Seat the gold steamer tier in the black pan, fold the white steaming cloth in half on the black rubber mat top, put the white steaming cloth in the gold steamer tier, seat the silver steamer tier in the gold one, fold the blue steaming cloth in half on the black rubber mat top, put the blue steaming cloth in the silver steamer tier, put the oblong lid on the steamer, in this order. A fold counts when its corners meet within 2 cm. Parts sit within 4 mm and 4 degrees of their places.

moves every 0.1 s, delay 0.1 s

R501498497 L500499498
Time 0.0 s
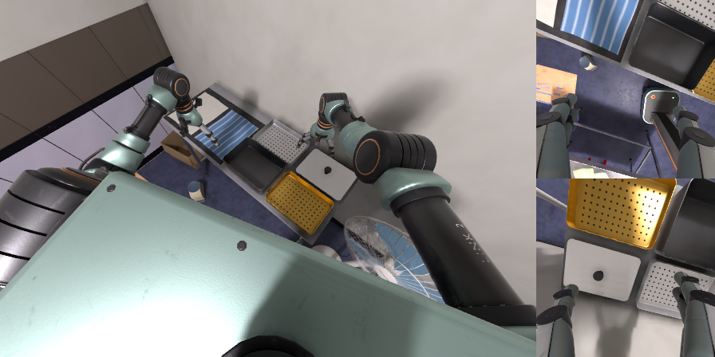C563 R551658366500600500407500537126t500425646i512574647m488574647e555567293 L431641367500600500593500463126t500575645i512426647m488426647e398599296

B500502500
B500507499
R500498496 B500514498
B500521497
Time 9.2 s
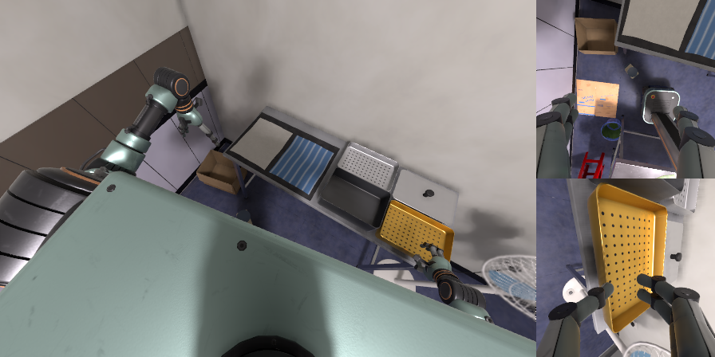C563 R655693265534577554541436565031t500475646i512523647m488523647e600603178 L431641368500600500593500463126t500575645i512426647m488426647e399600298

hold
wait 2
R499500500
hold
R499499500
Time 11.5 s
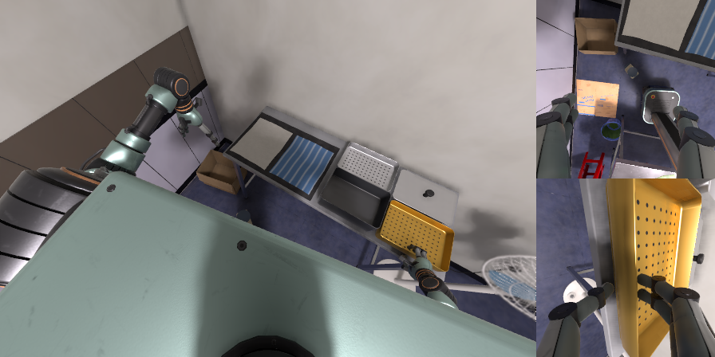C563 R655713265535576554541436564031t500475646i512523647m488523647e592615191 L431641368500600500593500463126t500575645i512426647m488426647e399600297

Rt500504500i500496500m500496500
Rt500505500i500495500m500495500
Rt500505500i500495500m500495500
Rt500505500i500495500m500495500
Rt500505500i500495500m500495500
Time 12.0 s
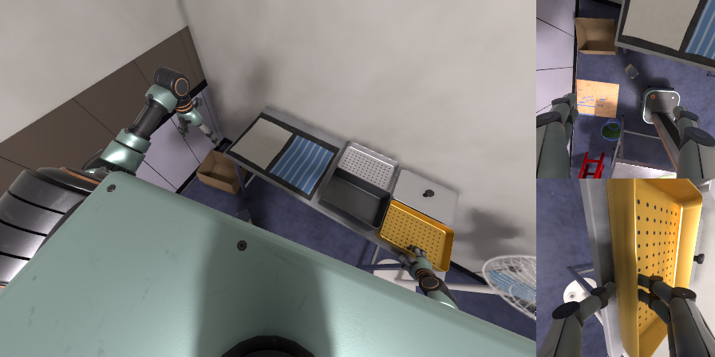C563 R655713265535576554541436564022t500480646i512519647m488519647e592615191 L431641368500600500593500463126t500575645i512426647m488426647e399600297

Rt500505500i500495500m500495500
Rt500505500i500495500m500495500
Rt500501500i500495500m500495500
Rt500499500i500495500m500495500
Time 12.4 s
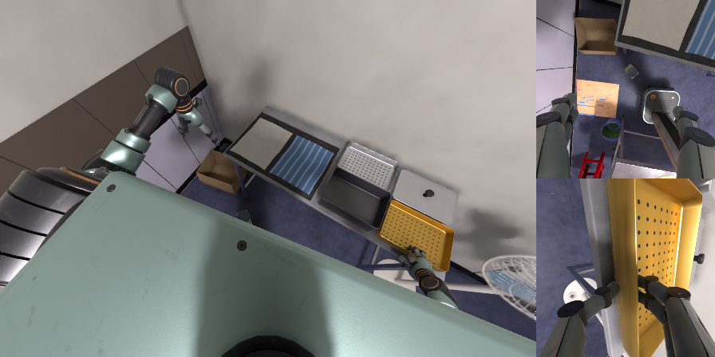C563 R655713265535576554541436564012t500485646i512513647m488513647e592615191 L431641368500600500593500463126t500575645i512426647m488426647e399600297

Ri500495500m500495500
Ri500495500m500495500
Ri500495500m500495500
Rt500505499i500498499m500498499
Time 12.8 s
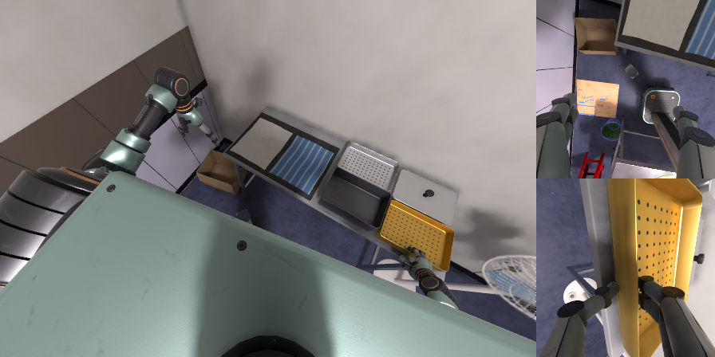C563 R655712265535576554541436564007t500483646i512507647m488507647e592615191 L431641368500600500593500463126t500575645i512426647m488426647e399600297

R499499499t500515494i500491495m500491495
Rt500524488i500484491m500484491
Rt500526485i500480488m500480488
Rt500524487i500480489m500480489
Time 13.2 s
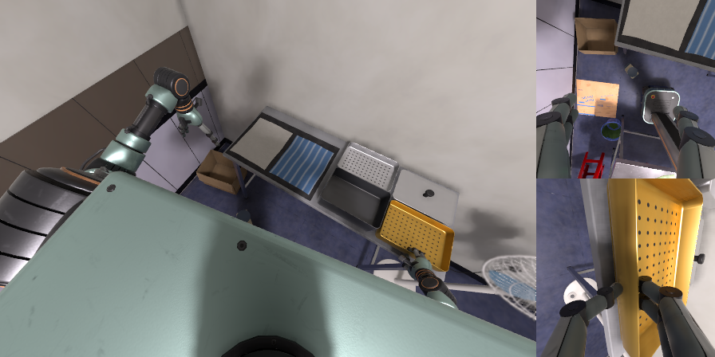C563 R655713265535577554542436564000t500490643i512506646m488506646e592615191 L431641368500600500593500463126t500575645i512426647m488426647e398600297

Rt500522488i500479488m500479488
hold
R500495499
R500489499
R499479499
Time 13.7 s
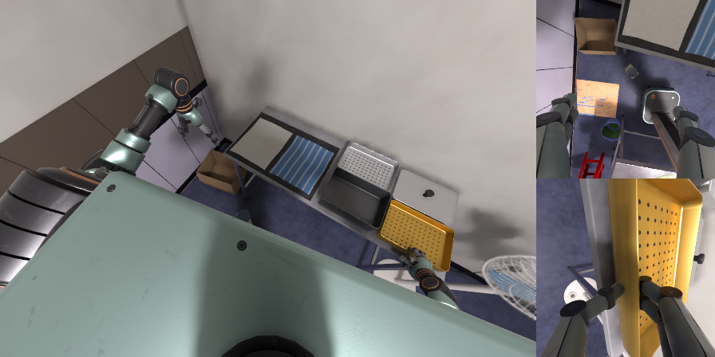C563 R655711265534577554542436565000t500490643i512506646m488506646e593614190 L431641368500600500593500463126t500575645i512426647m488426647e398600297

R499468500
R499457500
R497453500
R490457505
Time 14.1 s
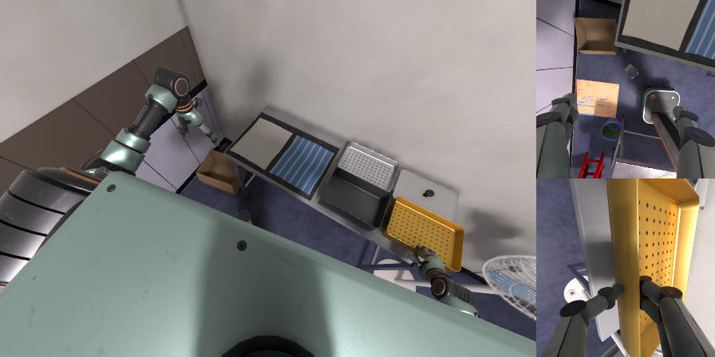C563 R654695265535577553541436565000t500490643i512506646m488506646e599604178 L431640368500600500593500463126t500575645i512426647m488426647e398600297

R481466512
R471479520
R463489525
R459495527t500521489i500478488
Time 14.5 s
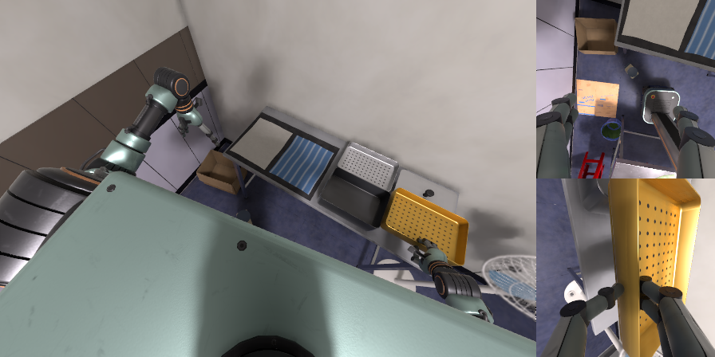C563 R643685273534577553542436565000t500490643i512506646m488506646e597603175 L431640368500600500593500463126t500575645i512426647m488426647e398600298

R455496529
R456496528
R457496528
R457496528
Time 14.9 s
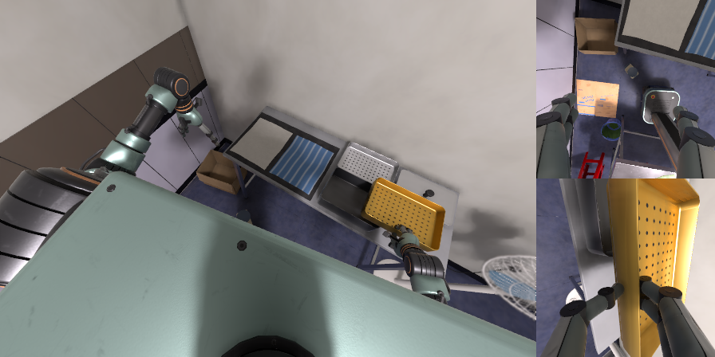C563 R624684286535577554542436565000t500490643i512506646m488506646e580617182 L431641368500600500593500463126t500575645i512426647m488426647e398600297

R457496528
R457497528
R457497528502499499500
R458497526
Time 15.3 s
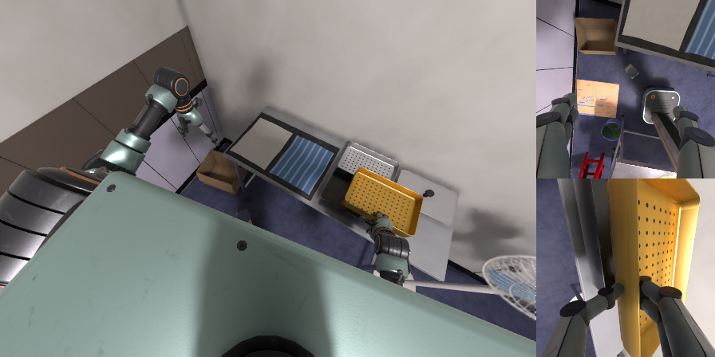C563 R605683299535577554541436565000t500490643i512506646m488506646e557624194 L431641368500600500593500463126t500575645i512426647m488426647e399600297

R462496524
R472497517501500500500
R484497510
R493498504
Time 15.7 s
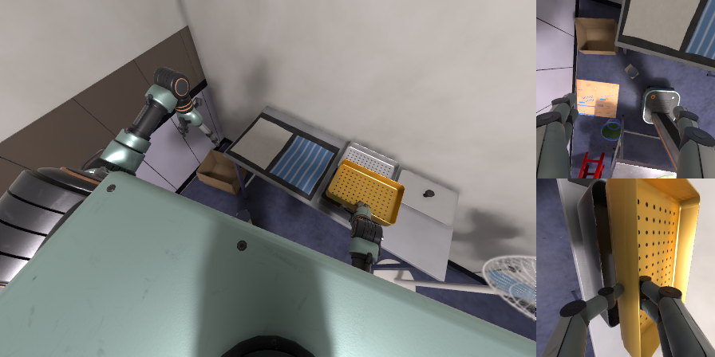C563 R592682307535577554541436565000t500490643i512506646m488506646e542625203 L431641367500600499593500463126t500575645i512426647m488426647e399600297

Rt500520490i500478487m500478487
hold
hold
hold
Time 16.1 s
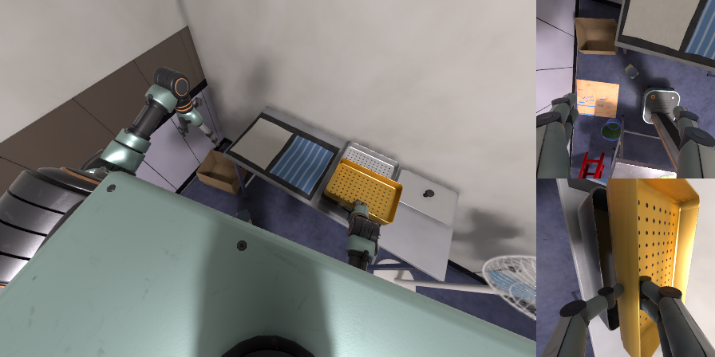C563 R591682308534577554541436565000t500490643i512506646m488506646e541625203 L431641367500600500593500463126t500575645i512426647m488426647e398600297

hold
hold
hold
hold
R502505496499500499500
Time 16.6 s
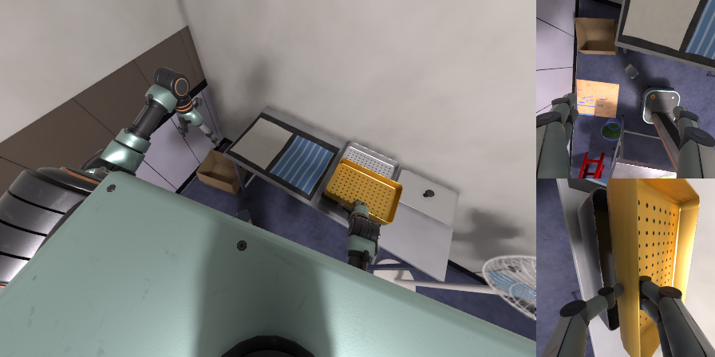C563 R592682307534577554541436565000t500490643i512506646m488506646e541625203 L431641367500600499593500463126t500575645i512426647m488426647e399600297

R502512495498501499500
R501513496
R501510498500500500500
R500507500
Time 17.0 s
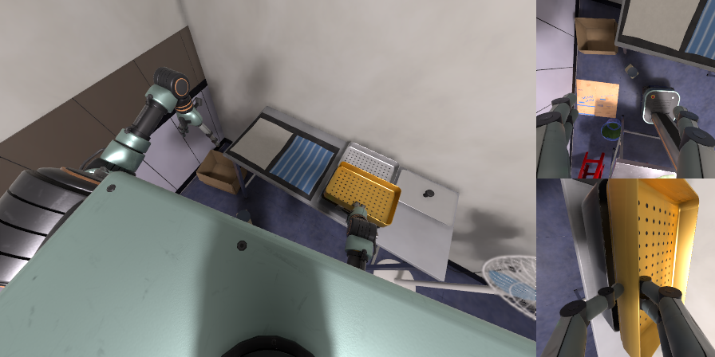C563 R592688306535578552542438566000t500490643i512506646m488506646e542625204 L431641367500600499593500463126t500575645i512426647m488426647e399600297

R500503502
R500501502
R500500502
R500500500502500501500
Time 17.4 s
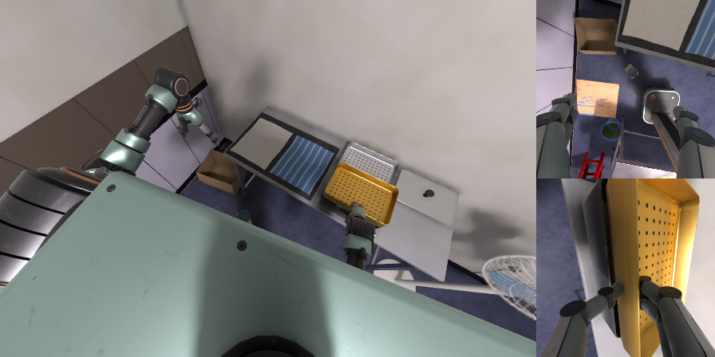C563 R592690307535579551542438567000t500489643i512506646m488506646e543626206 L431641367500600500593500463126t500575645i512426647m488426647e399600297

R501500499503500501500
R502502498503500500500
R501503498503500499500t500520491i500477486
R501503498503500498500
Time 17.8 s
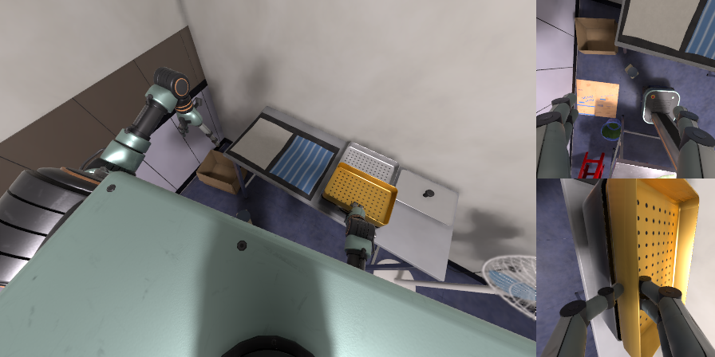C563 R592691308534578553543437565000t500489643i512506646m488506646e544626205 L431641368500600500593500463126t500575645i512426647m488426647e399600297

R500503498503500498500
R500503498503500498500
R500502498
R500500498
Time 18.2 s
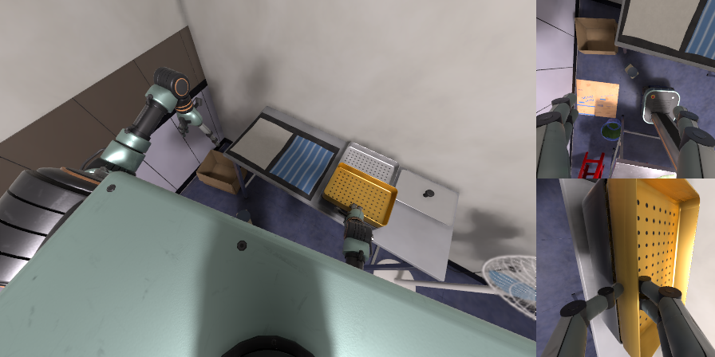C563 R592693307535576555541434563000t500489644i512506646m488506646e543626204 L431641368500600499593500463126t500575645i512426647m488426647e399600297

R500499498
hold
hold
R500499499t500510496i500488494m500488494 L506498501501503500500t500492500i500509500m500509500
Rt500501500i500499500m500499500 L514497506501506500500t500488500i500512500m500512500
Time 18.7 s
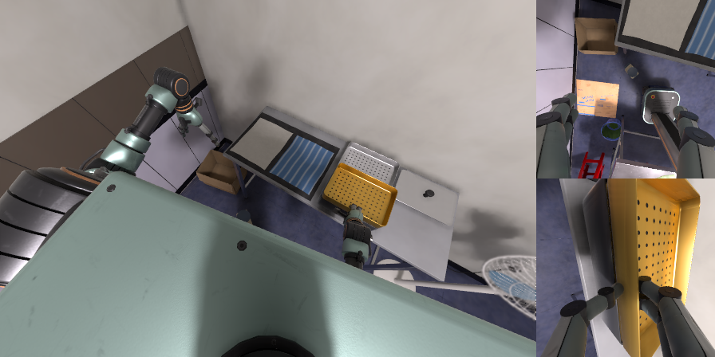C563 R592693307535575555541434563000t500489644i512506646m488506646e543626204 L432641368500600500592500461126t500574646i512428647m488428647e400600298

R501494498t500499500i500501500m500502500 L525495512502510500500t500489500i500511500m500511500
R501489498t500497500i500502500m500503500 L534494517503514499500t500491499i500511499m500511499
R500482498500500500500t500496500i500503499m500503499 L540493520504516499500t500493500i500511500m500511500
R500475497t500492500i500511499m500510499 L541493521504517500500t500494500i500511500m500511500
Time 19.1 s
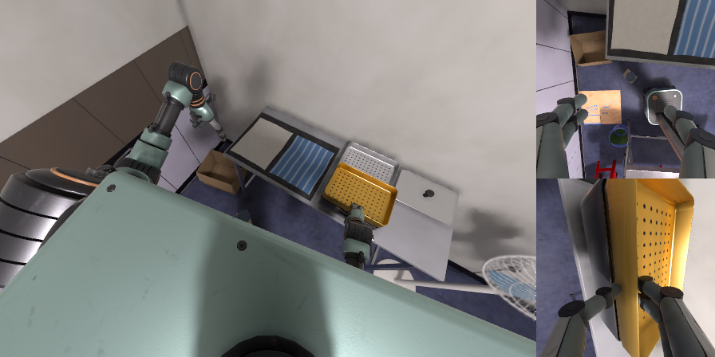C563 R592688307535575556541434563007t500485644i512509647m488509646e542625203 L446639376502600504583500444100t500560646i512443647m488443647e417607304

R500470498500500501500t500488501i500513500m500512500 L541492521504517500500t500494500i500512500m500512500
R500466501499499502500t500491501 L542492522504518499500t500493500i500512500m500512500
R502463509498498504500t500498501 L542493522504518499500t500493500i500512500m500512500
R505461516498497507500i500502500 L542493522504518499500t500492500i500512500m500512500
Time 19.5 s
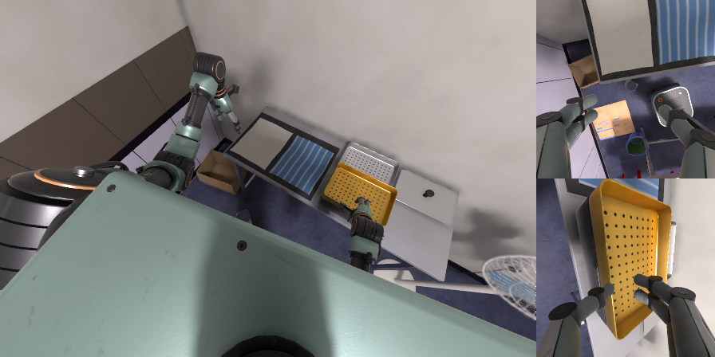C563 R592674309532577555542436565028t500475645i512521647m488520646e541625204 L464636386505600508565503424079t500553646i512457647m488457647e438608312

R507458522497496509500 L542492521504518499500t500491500i500512500m500512500
R508456525495495510500 L543490519504517499500t500491500i500512500m500512500
R508456526495495511500 L541486513503517500500t500491500i500512500m500512500
R507456526495495511500 L541481506502518501500t500491500i500512500m500512500
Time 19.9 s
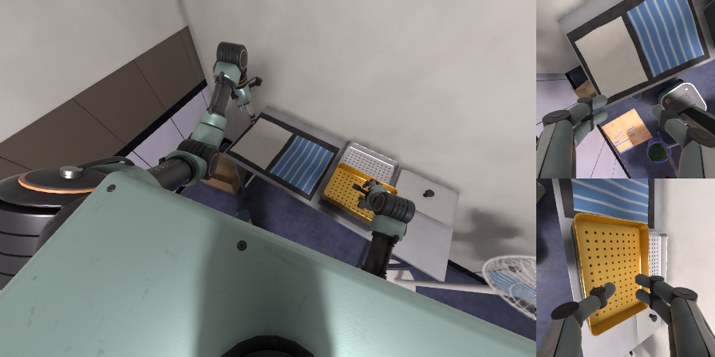C563 R594656319517584552546447571026t500478646i512521647m488521646e555627218 L482632395508599510542506409055t500542646i512470647m488470647e454602317

R506456527495496510500 L541477499501518502500t500488500i500512500m500512500
R504458527494496509500 L540474495500517503500t500488500i500507500m500507500
R500459530493496506500 L541473493500518503500t500488500i500505500m500505500
R495462533491497503500 L541473493500518503500t500487500i500504500m500504500
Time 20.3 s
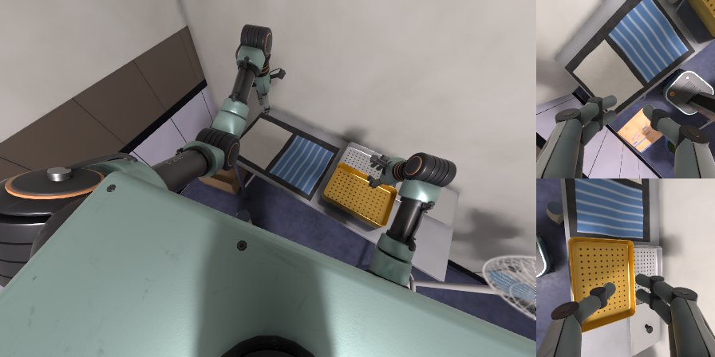C563 R595637332503590544547460578026t500478646i512521647m488521646e568622241 L500622394507599509515508401031t500529646i512481647m488481647e469594320

R491464534490497501500 L540474494500517503500i500501500m500501500
R488463536489497500500 L540473495500517502500t500493498i500507498m500507498
R488463535489497499500 L540473494499518502500t500497500i500501500m500501500
R488463535489497498500 L540473493499518503500t500494498i500504499m500504499
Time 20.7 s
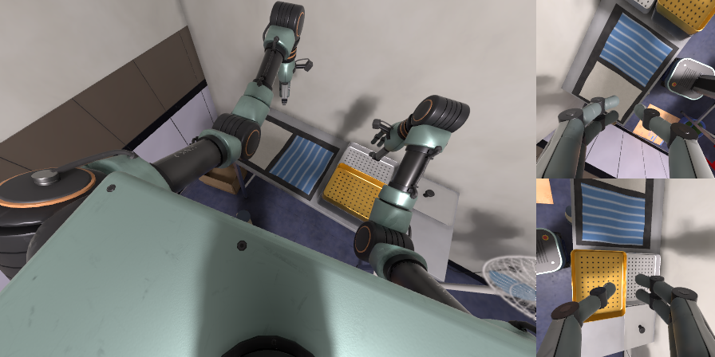C563 R591622348501596529544474586026t500478646i512521647m488521646e566607267 L519610392505600506488507401017t500519645i512485646m488485646e483582321

R489464535490497499500 L539474493500517503500t500488496i500507497m500507497
R489464535490497499500 L535476494500515502500t500499500i500501500m500501500
R490467531491497499500 L525482495500511501500i500497501m500497501
R491473525493498499500 L514489496500507500500
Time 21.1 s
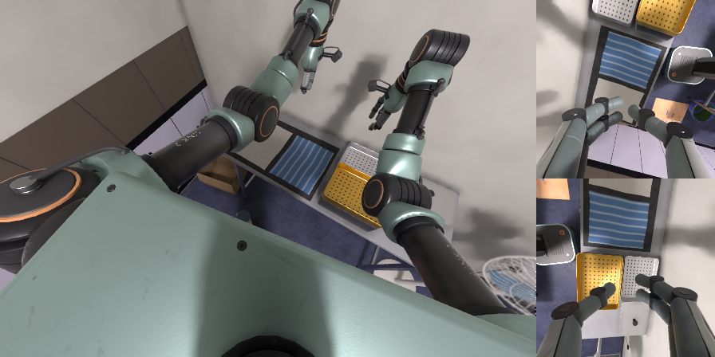C563 R586607363501599513539488591026t500478646i512521647m488521646e566584285 L533601390502600505466505406010t500515644i512487645m488487645e491566322

R492477521494499499500 L507493497500504500500
R493483515496499500500
R495489508498499500500
R498495502 L499499497
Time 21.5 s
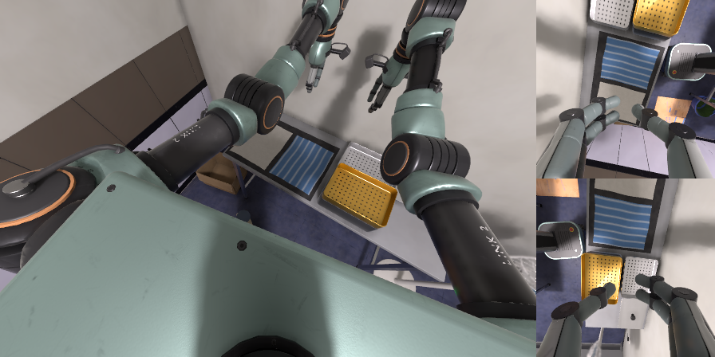C563 R584600370502600505538494592026t500478646i512521647m488521646e568566292 L536599390502600505462505407016t500517645i512484646m488484646e492563322

hold
hold
R500500497500500500500
hold
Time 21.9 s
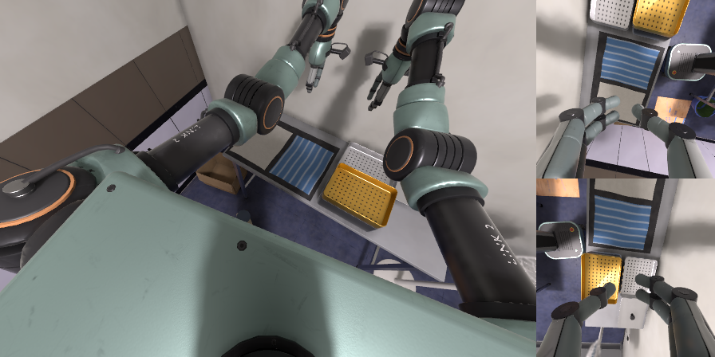C563 R584600370502600505538494592026t500478646i512521647m488521646e568566292 L536599390502600505463505407016t500517645i512484646m488484646e492563323

hold
hold
hold
R499499497 L498499496
L498498495
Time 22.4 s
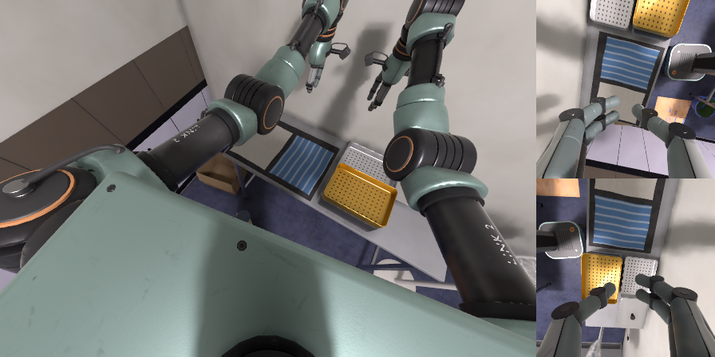C563 R584600370502600505538494592026t500478646i512521647m488521646e568566292 L536599389502600505463505407016t500517645i512484646m488484646e492564322

hold
R498498497
L498499498
R499499498
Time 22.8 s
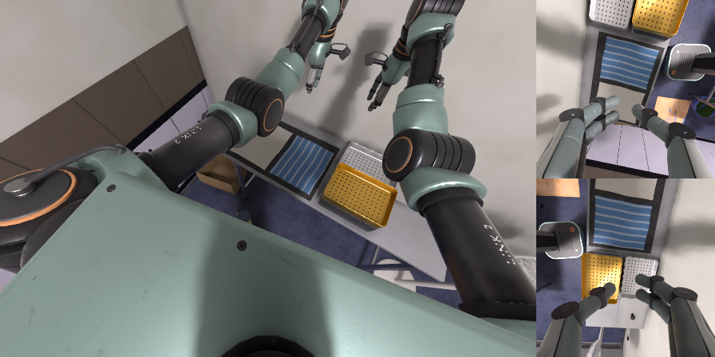C563 R584599370502600505538494592026t500478646i512521647m488521646e568566292 L536599389502600505462505407016t500517645i512484646m488484646e492564322

B500502499
B501509498
B502518496
B503527494
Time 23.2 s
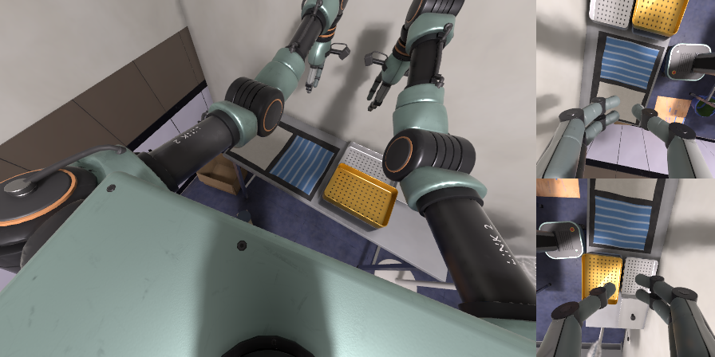C563 R583600370501600506538494592026t500478646i512521647m488521646e566566293 L535599389502600505462505407016t500517645i512484646m488484646e490564323

B503536491
B504543489
B505550488
B506555487
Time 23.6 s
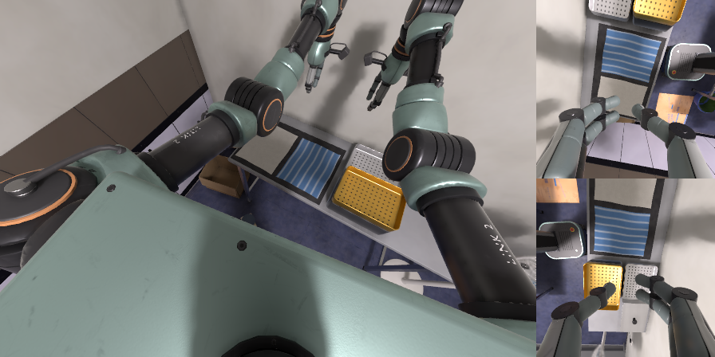C563 R583599370502600505538494592026t500478646i512521647m488521646e567566292 L535599389502600505463505407016t500517645i512484646m488484646e492564323

B506560485
B507564484
B507567484
B507568484
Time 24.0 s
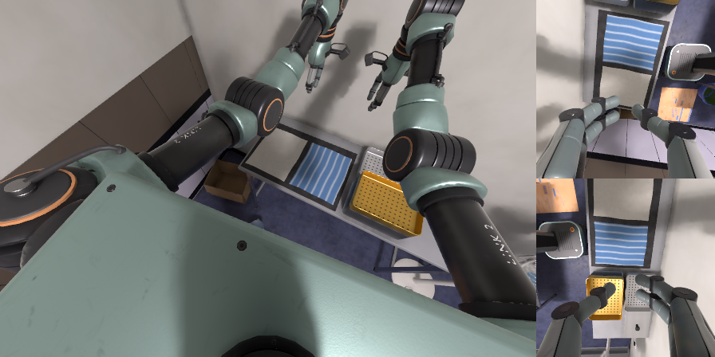C563 R584600370502600505538494592026t500478646i512521647m488521646e567566292 L535599389502600505463505407016t500517645i512484646m488484646e492564323

B507569484
B507568484
B507564484
B507562484
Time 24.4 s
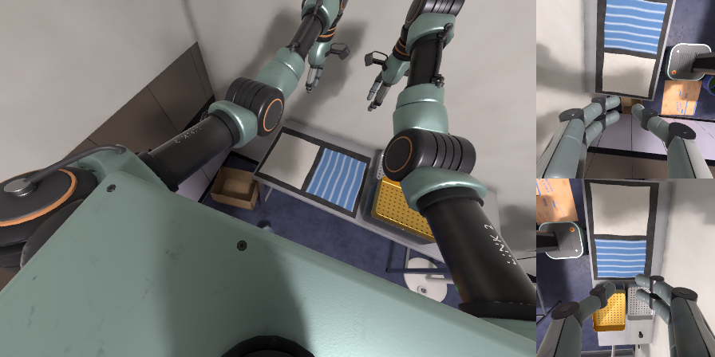C563 R584599370502600505538494592026t500478646i512521647m488521646e569566292 L536599389502600505463505407016t500517645i512484646m488484646e493564322

B506557486
B506555485
B503551483
R480491488 B501541489
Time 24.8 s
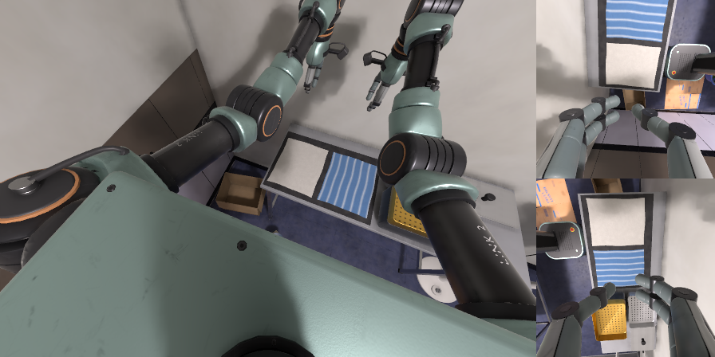C564 R579601367500600504538496592026t500478646i512521647m488521646e555569286 L530603385499600501462500407016t500517645i512484646m488484646e481569316

R479491486501499498500 L480484489 B502531495
B502521497
L508468507510500494500 B503511499
L514472508509500495500
